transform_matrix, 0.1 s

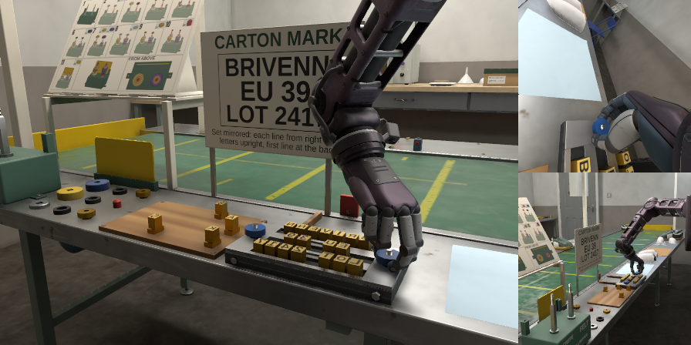R 414 -283 25, 0 0 -100, -63 -77 0, 21, tips 13 22 104, 20 56 105, 5 56 105, -8 34 54, -18 33 49. Base. Camera -54 -371 242, 84 48 -24, 49 -87 -1
matrix: 0.773 -0.635 -0.001 0.414 -0.635 -0.773 -0.003 -0.283 0.001 0.003 -1.000 0.025; gripper: 0.021; thumb: 0.013 0.022 0.104; index: 0.020 0.056 0.105; middle: 0.005 0.056 0.105; ring: -0.008 0.034 0.054; little: -0.018 0.033 0.049
base: 0.000 0.000 0.000

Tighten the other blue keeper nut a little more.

matrix: 0.747 -0.665 -0.002 0.414 -0.665 -0.747 -0.002 -0.283 -0.001 0.003 -1.000 0.025; gripper: 0.006; thumb: 0.016 0.052 0.091; index: 0.018 0.041 0.099; middle: 0.004 0.039 0.097; ring: -0.008 0.034 0.052; little: -0.017 0.033 0.047
